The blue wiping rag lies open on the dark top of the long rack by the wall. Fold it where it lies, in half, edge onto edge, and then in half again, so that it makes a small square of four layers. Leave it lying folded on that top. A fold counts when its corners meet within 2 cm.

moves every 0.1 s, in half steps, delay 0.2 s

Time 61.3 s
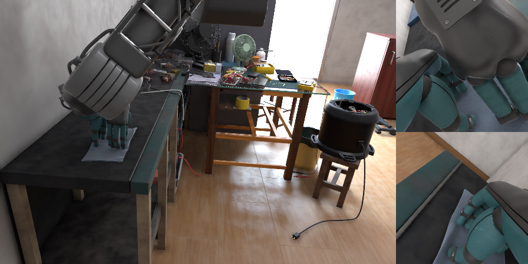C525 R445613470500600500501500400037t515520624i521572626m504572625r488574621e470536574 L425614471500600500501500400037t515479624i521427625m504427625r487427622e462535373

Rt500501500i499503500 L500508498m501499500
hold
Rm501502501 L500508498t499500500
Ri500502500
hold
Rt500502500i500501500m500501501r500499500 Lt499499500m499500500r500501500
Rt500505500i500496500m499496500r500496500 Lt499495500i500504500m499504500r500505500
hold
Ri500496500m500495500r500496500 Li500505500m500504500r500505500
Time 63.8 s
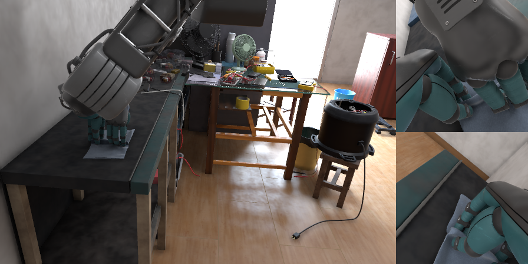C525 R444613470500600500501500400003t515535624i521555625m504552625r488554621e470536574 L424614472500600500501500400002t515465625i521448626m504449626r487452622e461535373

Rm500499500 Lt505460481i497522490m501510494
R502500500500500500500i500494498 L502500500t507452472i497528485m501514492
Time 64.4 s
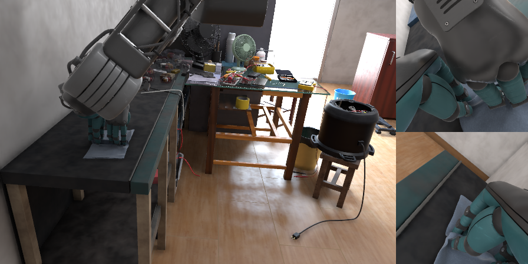C525 R444613470500600500501500400001t515534625i522550625m504550626r488548622e470536574 L425614472500600500501500400000t515464625i521450626m504451625r487453622e461535373

R502502500
R500500500 L500500500i496529484
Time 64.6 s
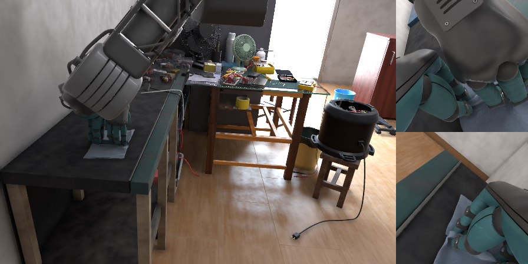C525 R444613470500600500501500400000t515535625i522551626m504550626r488548622e470536574 L425614472500600500501500400000t515463625i521450626m505451625r487453622e461535373

Lm502514492
Rm500497499
hold
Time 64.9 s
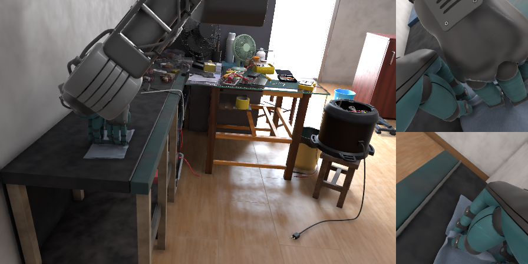C525 R444613470500600500501500400000t515536625i522551626m504550626r488547622e470536574 L425614472500600500501500400000t516463625i522449626m503452625r487453622e461535373

hold
R502504502t500505498i499500499m500501499r499503500 L500504498t505460478i497523488m502508494r500496500
R503510504t500496499i500510500m499511500r499512501 L501508496t501484492i499503497m501493499r500488501
R503510504t500487500i500518501m500523501r499522501 L501508496t500510499i499483500m500481500r499479501
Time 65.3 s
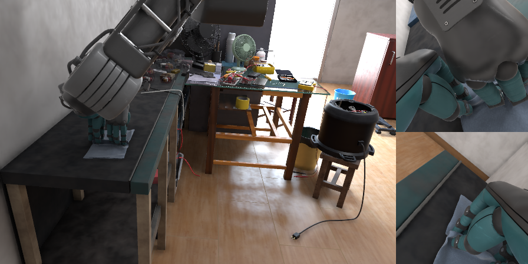C525 R444613470500600500501500400000t515535625i522551626m504550626r488548622e470536574 L425614472500600500501500400000t516463625i522449626m503452625r487453622e461535373

R504508503502500498500t500484500i500520500m500518500r499522500 L503508496t499518500i499480500m497477501r500477501
Rt500484500i500520499m500519499r501514499 Lt499522500i499477499m498480500r501486499
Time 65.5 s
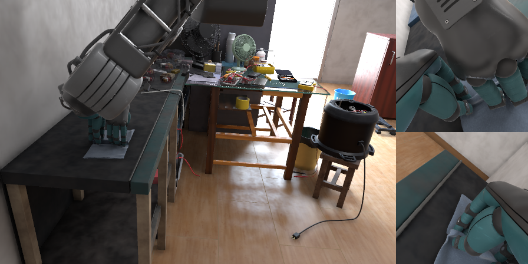C525 R444613470500600500501500400002t515536624i521553626m504552625r487551622e470536575 L424614472500600500501500400000t516462625i522448626m507450625r487449622e461535373

Rt501488500i499516499m500514499r501507499 Lt499518500i499480499m498485500r501493499
Rt501491499i499512499 Lt499513500i500487499m499490500
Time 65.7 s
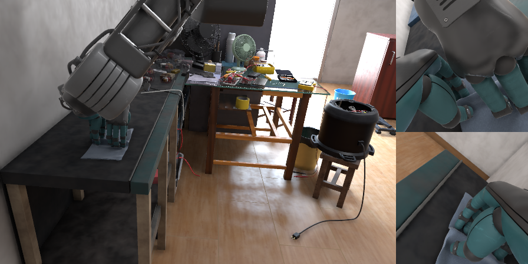C525 R444613470500600500501500400027t514525624i521566625m504567625r486569622e470536575 L424614472500600501501501400022t516471624i521435625m504433625r487430623e462535373

R504506503500500500500m500506500 Li500493499
Rt501502500i500503500r500499500 Lt500498500i500499500m501497500
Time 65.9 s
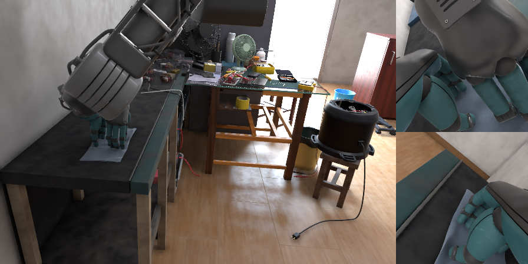C525 R444613470500600500501500400040t514521624i521576624m504576624r487573622e470536574 L424614471500600501501501400041t515480623i520423624m503425624r488427622e462535373

R502506500t502516499i501494501m500498501 Lt501482498i500510500m501504500r500501500
Rt503531493i500484499m500492500 Lt503466491i500520498m501510499
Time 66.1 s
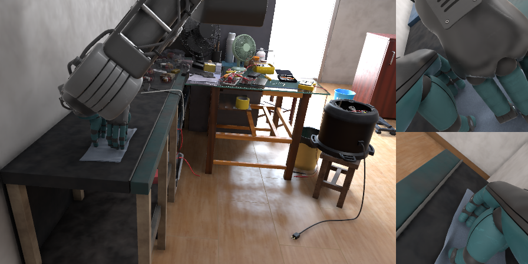C525 R444613471500600500501500400044t514519623i520578624m504578624r487574622e470536574 L424614472500600500501500400046t515482623i521419624m503422624r488427622e462535373

Rt505543483i500476495m500487498 Lt505456482i500527495m501515497
Rt504531486m500489498r500499500 Lt504470486i500519495r500502500
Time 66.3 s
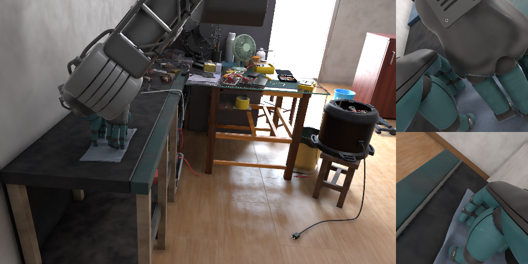C525 R444613470500600500501500400035t515526623i521576625m504577624r487573622e470536575 L424614471500600500501500400034t515473623i520424624m504424624r488427622e462535373

Rt501511496i500490497m500493499r500495500 Lt501491497i500509498m500507499r500506500
Rt500499503i500495500m500498501r500494500 Lt500501503i500506499m500502501r500506500
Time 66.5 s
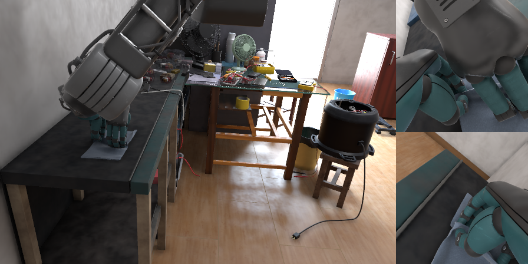C525 R444614470500600500501500400000t517550616i521563623m504568623r487572622e470536574 L425615471500600500501500400000t517449615i521437623m504433622r488428622e462535373

Rt499493505i500498501m500501502r500494500 Lt499507505i500502500m500499502r500506500
Rt499491505i500499501r500496500 Lt499510506i500501501r500504500
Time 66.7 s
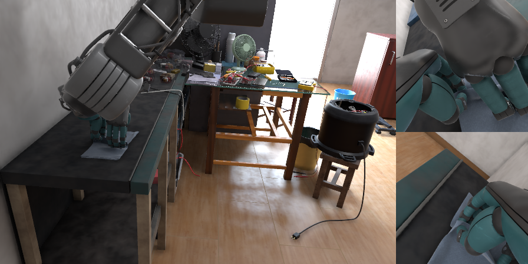C525 R444614470500600500501500400000t517551616i521564623m504565623r487571622e470536574 L425615471500600500501500400000t517448615i521436623m505436622r488430622e462535373

Rt499492504m500500501r500496500 Lt499510505i500499501m500499501r500504500
Rt499493503i500502501m500501501 Lt499509503
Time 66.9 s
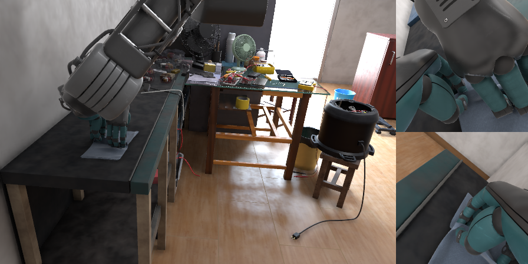C525 R444613470500600500501500400002t517547619i521563624m504565624r487566622e470536575 L425615471500600501501501400000t516452618i521437623m505436623r488435622e462535373

Rr500498500 Lt499505502m499500501
R502502502t500493502i500504501m500503501r500502500 L502500500t500506502i500496501m499497501r500498500
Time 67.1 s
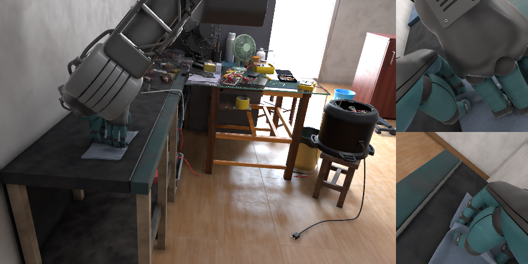C525 R444613470500600500501500400006t516543621i521563624m504565624r487564622e470536574 L425614471500600501501501400005t516457621i521437624m505436623r488436622e462535373

R502498502t500485502i500510501m500508501r500509500 L502496498t500514502i500490501m500491501r500491500
R502496500t500478502i500514501m500512501r500512500 L500494498t500521502i500486501m500487501r500489500
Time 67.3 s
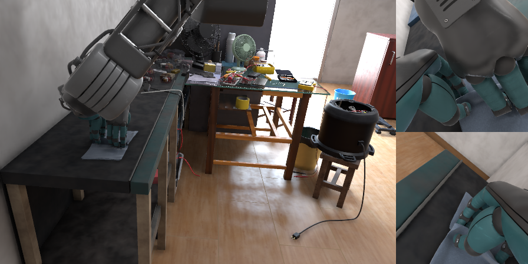C525 R444613470500600500501500400009t515540622i521563624m504565624r487563622e470536574 L425614471500600501501501400010t515461622i521437624m504436624r488438622e462535373

R502494500t499479501i500513501m500511501r500512500 L500494500t500520501m500489501r500488500
R500494500t499483500r500508500 L500494502r500491500
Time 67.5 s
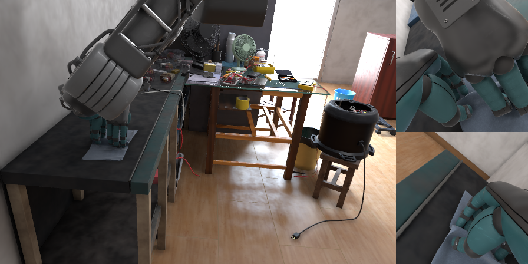C525 R444613471500600500501500400016t516535623i521566625m504568625r487566622e470536575 L425614471500600500501500400017t515465623i521433625m504433624r488435622e462535373

R498494500t500494500i500502500 L500494502
Rr500502500 Li500499500
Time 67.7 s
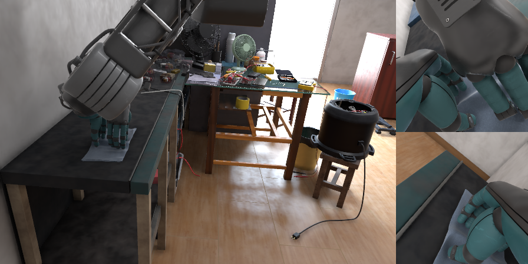C525 R445612471500600500501500400044t515518625i521577626m504577625r487576622e470536575 L425613471500600500501500400043t515482625i521423625m504423625r488425622e462535372

Rt500502500
hold
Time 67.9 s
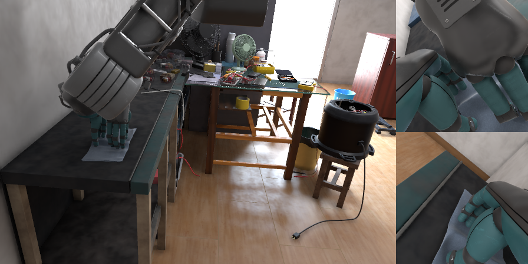C525 R445612471500600500501500400050t515514624i521578626m504578626r487578622e470536575 L425613471500600500501500400047t515485624i521423625m504422625r488422622e462535372

hold
R500500502t500504500i500496500m500496500r500496500 Lt500496500i500503500m500504500r500504500
R499500504t500506500i500497500m500498500r500495500 Lt500494500i500505500m500505500r500505500
R501502506t501520496i500489498m500494498 Lt500499500i499500500m500501500
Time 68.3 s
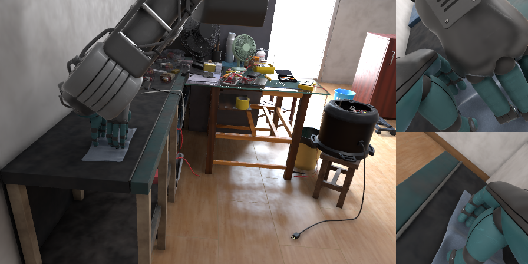C525 R445612471500600500501500400048t515515624i521578625m504578626r487578622e470535575 L425613471500600500501500400048t515485624i521422625m504422625r488421622e462535372

R501504504t500506499i500496499m500497499 L500504500t500489498i500505499m500503499
R500508502t502518496i500489498m500492499 L500508500t500499500i500500501m500501500
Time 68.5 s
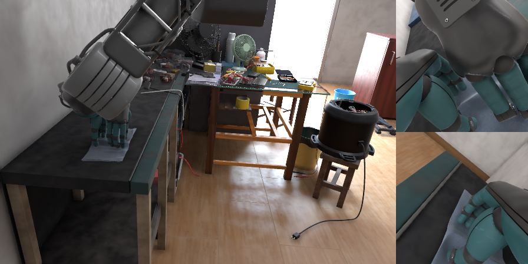C525 R445612471500600500501500400045t515517624i521576625m504577626r487577622e470535575 L425613471500600500501500400045t515483624i521424625m504424625r488423622e462535372

R500510500t500492502i500504501m500500501 L500510500t500489498i500507499m500504499
R500510500 L500510500t500502500i500499500m500499500
